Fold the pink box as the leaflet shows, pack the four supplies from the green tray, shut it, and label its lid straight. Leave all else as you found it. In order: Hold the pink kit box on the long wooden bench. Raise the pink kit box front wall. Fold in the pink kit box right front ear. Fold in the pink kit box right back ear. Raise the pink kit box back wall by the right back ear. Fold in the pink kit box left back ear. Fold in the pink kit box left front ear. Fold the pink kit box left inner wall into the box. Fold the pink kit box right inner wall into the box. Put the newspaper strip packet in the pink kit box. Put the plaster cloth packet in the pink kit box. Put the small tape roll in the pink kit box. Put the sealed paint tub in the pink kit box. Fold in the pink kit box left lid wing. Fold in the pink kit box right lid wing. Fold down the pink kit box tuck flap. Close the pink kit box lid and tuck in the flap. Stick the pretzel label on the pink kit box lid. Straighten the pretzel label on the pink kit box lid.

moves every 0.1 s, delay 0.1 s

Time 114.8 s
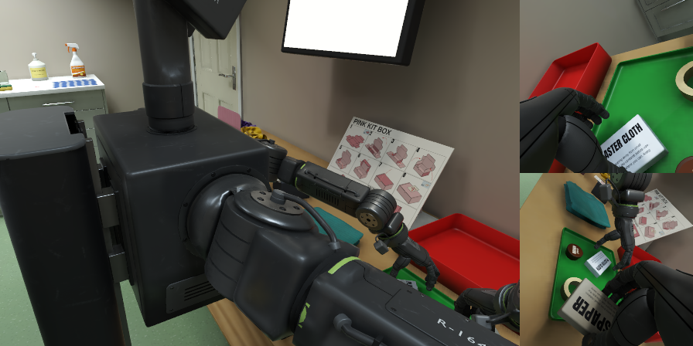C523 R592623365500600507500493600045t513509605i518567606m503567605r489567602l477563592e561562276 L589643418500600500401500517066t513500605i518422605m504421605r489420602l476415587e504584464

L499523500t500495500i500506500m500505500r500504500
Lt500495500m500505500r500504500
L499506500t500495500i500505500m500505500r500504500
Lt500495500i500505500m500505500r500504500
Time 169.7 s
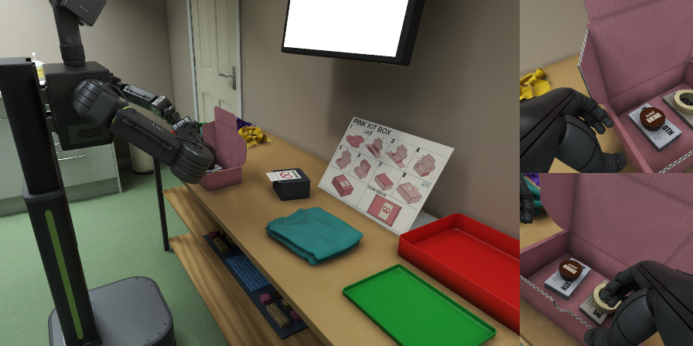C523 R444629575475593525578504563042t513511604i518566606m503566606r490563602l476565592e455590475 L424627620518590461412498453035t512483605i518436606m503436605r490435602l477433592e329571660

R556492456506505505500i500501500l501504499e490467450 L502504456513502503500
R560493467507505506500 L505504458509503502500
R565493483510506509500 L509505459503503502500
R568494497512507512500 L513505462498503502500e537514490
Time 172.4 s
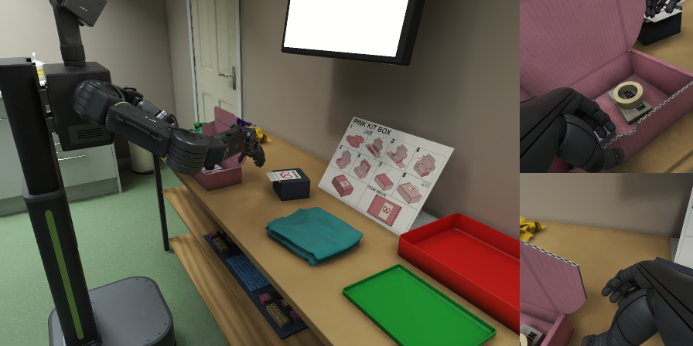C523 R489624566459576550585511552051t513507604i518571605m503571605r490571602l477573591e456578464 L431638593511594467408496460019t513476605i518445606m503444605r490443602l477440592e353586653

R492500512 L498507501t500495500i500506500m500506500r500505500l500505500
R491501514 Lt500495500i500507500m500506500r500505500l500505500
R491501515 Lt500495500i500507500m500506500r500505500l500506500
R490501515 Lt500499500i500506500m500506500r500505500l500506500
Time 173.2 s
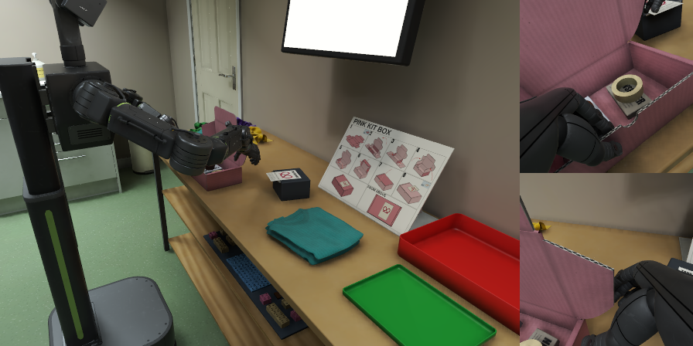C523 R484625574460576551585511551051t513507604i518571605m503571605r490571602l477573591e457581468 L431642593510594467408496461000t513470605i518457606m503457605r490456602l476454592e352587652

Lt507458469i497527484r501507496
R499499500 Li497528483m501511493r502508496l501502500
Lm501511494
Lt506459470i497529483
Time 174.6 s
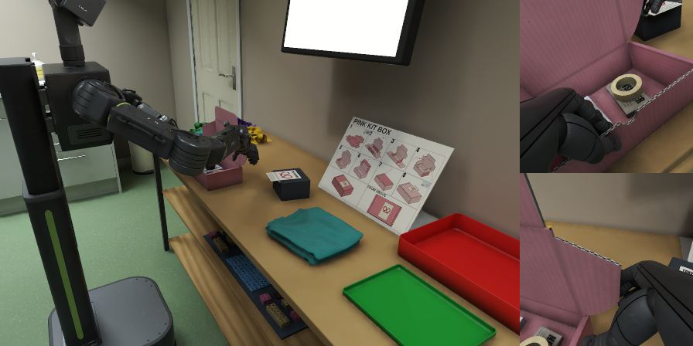C523 R482624573460576551585511551051t513507604i518571605m503571605r490571602l477573591e457581468 L431642593511594467408497461000t515466604i518457606m505458604r490460602l477461592e352588652

R469505486 Lt506458468i497527484r501506497
R464506491
R464505500
R465504510i500496500e498508503
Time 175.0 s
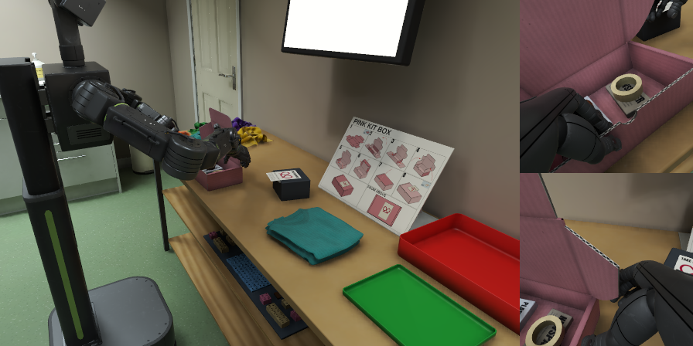C523 R474626569461576551586510551053t513507604i518575605m503571605r490571602l477573591e454581462 L431642593511594467408497461000t515466604i518457606m505458604r490460602l477461592e352588652

R472502518i500495500e501509511
R480501522i501494500e504509516
R488500519
Ri501494500
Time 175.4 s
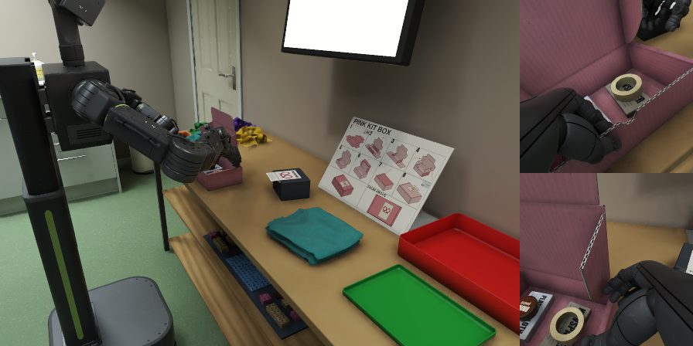C523 R466627573460576551586510551052t513507604i517572605m503571605r490571602l477573591e454584464 L431642593511594467408497461000t515466604i518457606m505458604r490460602l477461592e352588652

R497499507
Ri501498500
hold
Ri501500500
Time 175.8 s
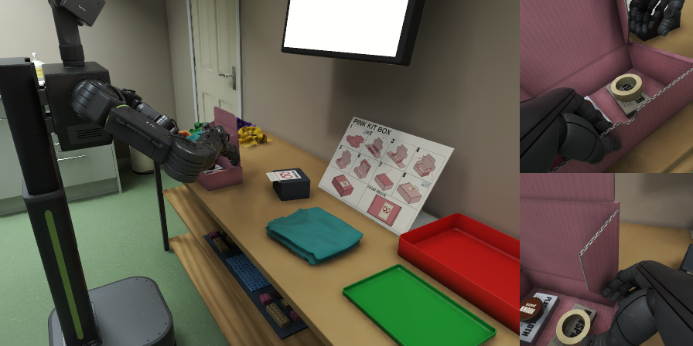C523 R465626575460576551585511551050t513507604i517568605m503571605r490571602l477573591e454585466 L431642593511594467408497461000t515466604i518457606m505458604r490460602l477461592e352588652

Ri501501501
R499500501
Ri501502501
hold
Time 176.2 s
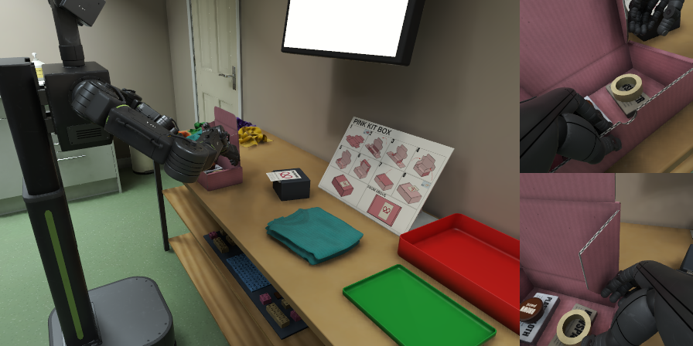C523 R465626575460576551585511551050t513507604i518568606m503571605r490571602l477573591e454585466 L431642593511594467408497461000t515466604i518457606m505458604r490460602l477461592e352588652

Ri501503500
R500500500 Lt504464477i497523488m499508495r500505497
R507498492i501503499 L498506499t501485494i499509497m499503499r500502499
R516496482500499500500i501503499 L498503499t500501500i500499500m500499500r500499500
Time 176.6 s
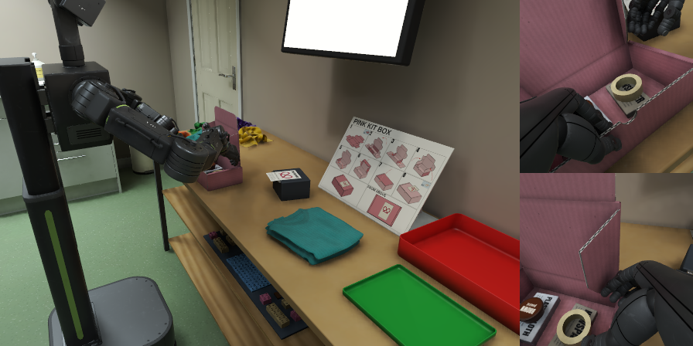C523 R465626575460576551585511551050t513507604i518569606m503571605r490571602l477573591e454585466 L431642593511594467408497461000t515466604i518456606m505458604r490460602l477461592e352588652

R524493474500498499500 L499499499t500501500l500498500
R526488470499497498500i500503500 L499492499t499502500i500499500m501498500r500498500l500497500
R524477470498496494500 L499478499500499500500t499501500i500498500m501498500r500498500e504488504
R521467472496494489500i499499500 L500464499t499504499i500494499m501495500r501494500l500494500e506482506
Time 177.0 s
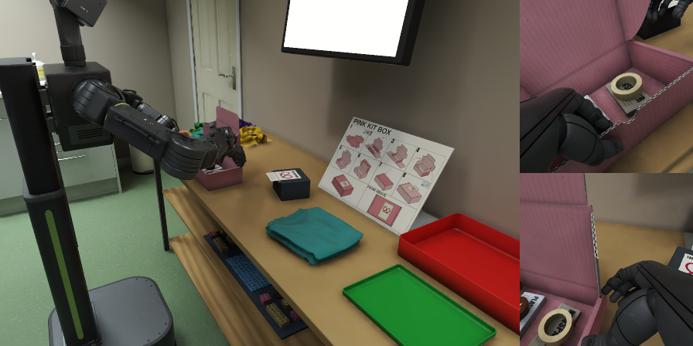C523 R472624568460577550584510553052t513507604i519572605m503571605r490571602l477573591e454581461 L431642593510594467408496461002t516469605i518454606m505456604r490458602l477459592e352588652

R516462478496493487500 L501460501502502499500t498510500i499489499m500488501r500485500l499482501e506478508
R512464484496493487500 L501463503503506498500t498514500i500485499m499484501r500482500l499481500
R508472491497495490500 L500475506505512497500t498513500i500486500m498485501l500483500
R505481497498496493500 L498486509507517496500i500491500r500490500l500490499
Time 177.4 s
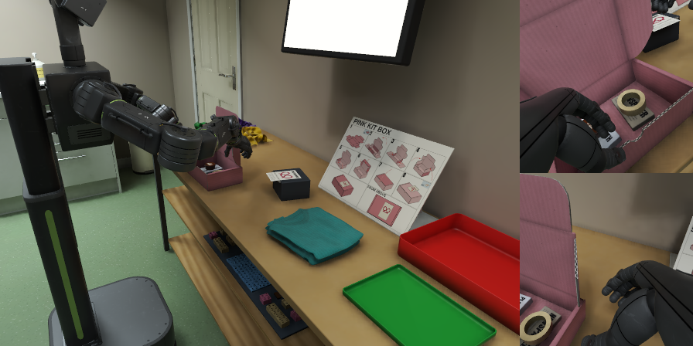C523 R478614561467583544581502558051t513507604i518571605m503571605r490571602l477573591e453573456 L432630594511594469407498463025t514480604i518442605m505442605r490443602l476441593e353582654

R503488501 L497494511508521496500l501494499
R503492503499498497500 L497498511509523495500m499499500
R503493504499498497500 L497500512509523495500
R503493504 L497501512509524495500
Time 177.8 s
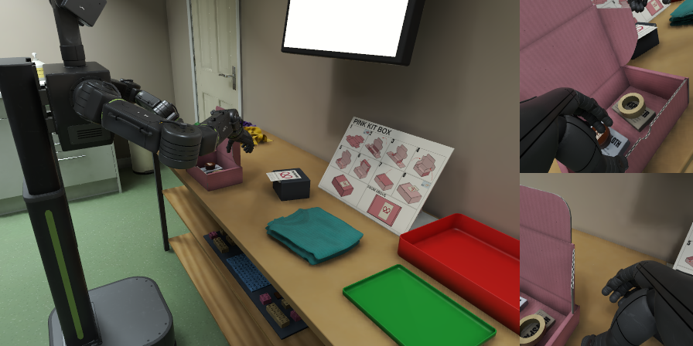C523 R479610561470586542580499561051t513507604i518571605m503571605r490571602l477573591e454571455 L431628597509596475401505484037t513486604i518435605m504436605r490436602l477434592e350577657

R503493504500498497500 L497501512509523495500
R502494503 L497501512510524494500e493481506
R502494503500499497500 L496501512510523494500
R502494503500499497500 L496501512510524495500
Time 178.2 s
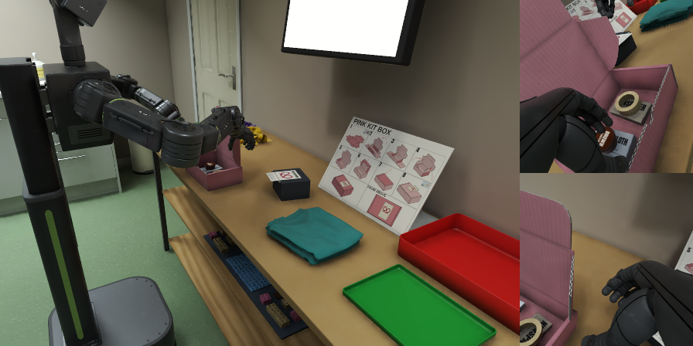C523 R480608562471586541578497562051t513507604i518571605m503571605r490571602l477573591e454571456 L431629601509598483401510510038t513486604i518435605m503436605r490436602l477433592e347573658

R503494503500498497500 L496501512509524495500
R503493504 L496501512509524495500
R503493504500498498500 L497501512509523495500
R502493503500499498500 L497501512509523495500
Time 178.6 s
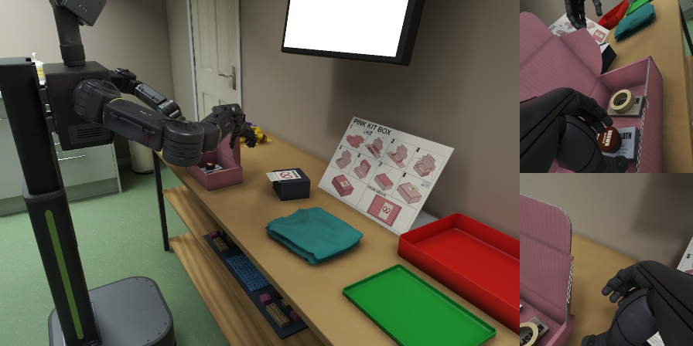C523 R482606563473587541577494563051t513507604i518571605m503571605r490571602l477573591e455570457 L430629605510599490408513536038t513486604i518435605m503436605r490436602l477433592e346567660

R502493503500498497500 L497501512509523495500
R502494503 L496501512510524495500
R503494503499498497500 L496501512510524495500e510473500
R503494503 L496501512510524495500
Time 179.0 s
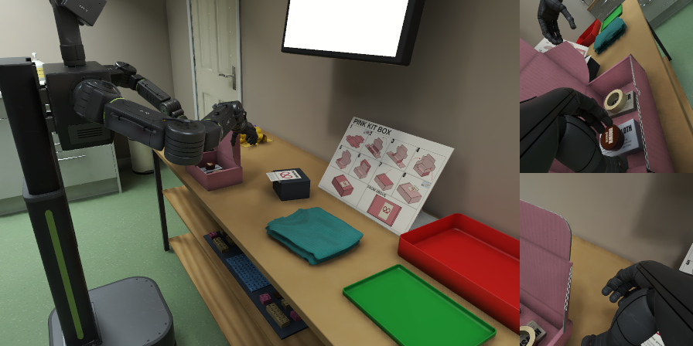C523 R483605564474588540576493565051t513507604i518571605m503571605r490571602l477573591e456570459 L429630609514599497420513559038t513486604i518435605m503436605r490436602l477433592e347560660

R503493503499499497500 L497501512510523495500
R503493503500499497500 L497500512510523495500
R502493503500498497500 L497500512510524494500
R502493503 L496500511509524495500
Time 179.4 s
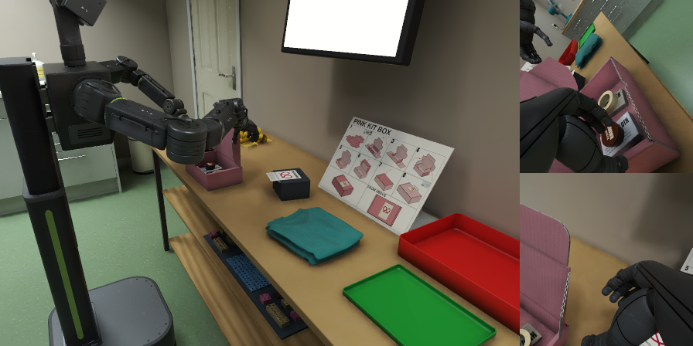C523 R484603565476589539575491566051t513507604i518571605m503571605r490571602l477573591e456570460 L428630613519598504438509578038t513486604i518435605m503436605r490436602l477433592e348554660

R501495503 L496500508506518496500
hold
hold
L499500500
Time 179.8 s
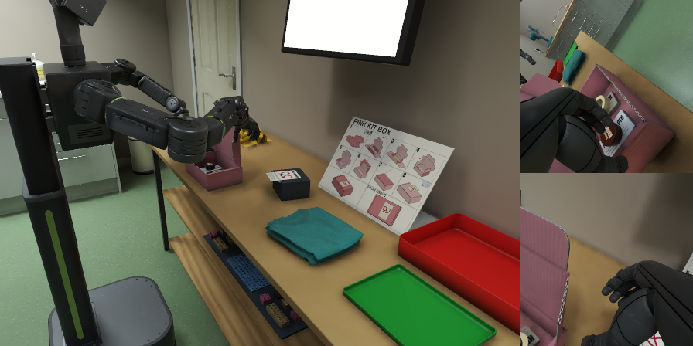C523 R485601566477589539574490567051t513507604i518571605m503571605r490571602l477573591e457569461 L427630616524597506453506588038t513486604i518435605m503436605r490436602l477433592e347557661

hold
hold
R495492510500498495500 L499510499t500498500i500502500m500502500r499502500l500503500
R491485520499496490500 L498520499t500495500i500505500m500505500r499505500l500506500
R488479530499494486500 L498528498r500505500e511512497
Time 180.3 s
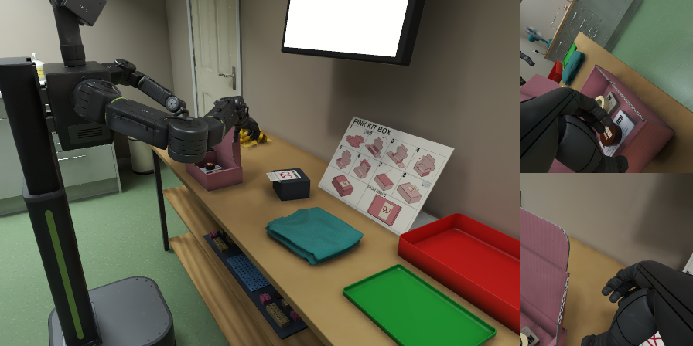C523 R485601567477589539573490567051t513507604i518571605m503571605r490571602l477573591e457569461 L427631616524597506454506589037t513485604i518436605m503436605r490436602l477434592e347557661

R486477533499494485500 L498531498t500496500i500505500m500505500r500506500l500505500
R485478534499494485500 L498530498t500497500i500505500m500505500r500506500l500505500
R484479533499494486500e512495530 L498527498t500497500i500505500m500505500r500506500l500505500
R481484532500493487500 L499521498t500497500i500505500m500505500r500506500l500505500
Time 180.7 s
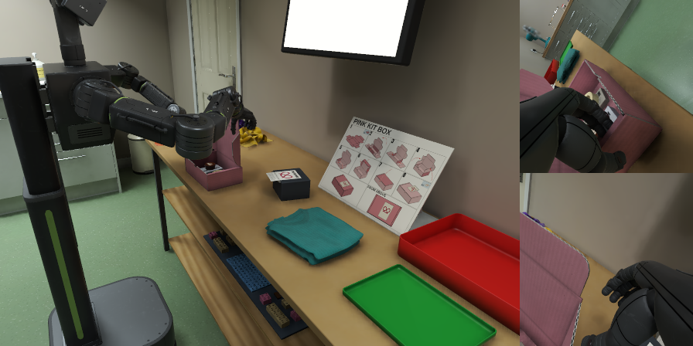C523 R481595576489592537567480572051t513507604i518571605m503571605r490571602l477573591e460569469 L427640615524597506454506589026t513480604i518442605m504443605r489443602l477441592e349561660

R479488531500493488500 L499515498t500497500i500505500m500505500r500506500l500505500
R478492529500493489500 L499508499t500497500i500505500m500505500r500506500l500505500
R477495528500492490500 Lt499496500i500505500m500505500r500506500l500505500
R476497527500492491500 Li500505500m500505500r500506500l500505500
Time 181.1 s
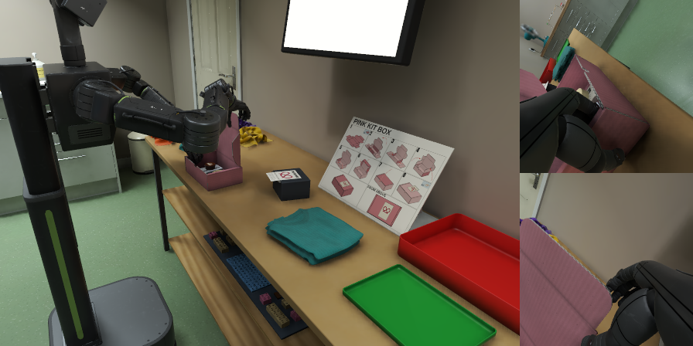C523 R476591586498593536558472576051t513507604i518571605m503571605r490571602l477573591e463569478 L427646615524597506454506589016t513477604i518448605m504449605r489450603l477447592e351565659

R476497526501493491500 Lt500496500i500506500m500505500r500506499l500505500
R482498519501495493500 Lt500496500i500506500m500505500r500501499l500505500
Lt500499500i500505500r500502499l500505500
Lt502483494i499509496m500504498r501503499
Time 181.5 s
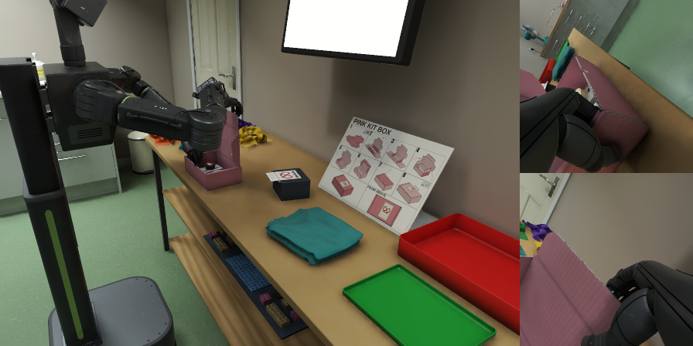C523 R469590594505593536550467580051t513507604i518571605m503571605r490571602l477573591e464570485 L427646615524597506454506589008t512474604i518454606m503454606r489455602l477453592e351565659

Lt505467483i498518490m501508495r501504498
Lt507457471i498523485m501511492r501506497
Lt507459472l501503499
Lt506459472i497525485m499513493
